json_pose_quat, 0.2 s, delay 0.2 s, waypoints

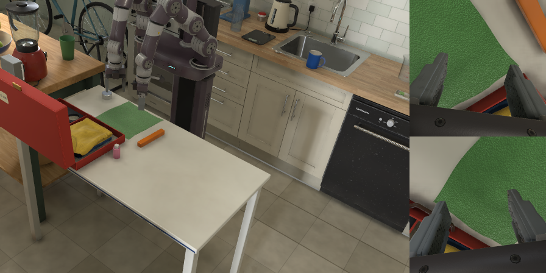R 396 -82 945, 0 0 -100, -77 64 0, 70. L 396 99 943, 2 -1 -100, 76 65 1, 70. Base. Camera 1717 1295 2048, -69 -43 -58, -59 80 12
{"right": {"position": [0.396, -0.082, 0.945], "rotation": [0.001, 0.424, -0.906, 0.002], "gripper": 0.070}, "left": {"position": [0.396, 0.099, 0.943], "rotation": [0.008, 0.420, 0.907, 0.000], "gripper": 0.070}, "base": [0.000, 0.000, 0.000]}

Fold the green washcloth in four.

{"right": {"position": [0.395, -0.082, 0.945], "rotation": [-0.001, 0.428, -0.904, 0.003]}, "left": {"rotation": [0.007, 0.424, 0.906, 0.000]}, "base": [-0.096, 0.004, -0.003]}
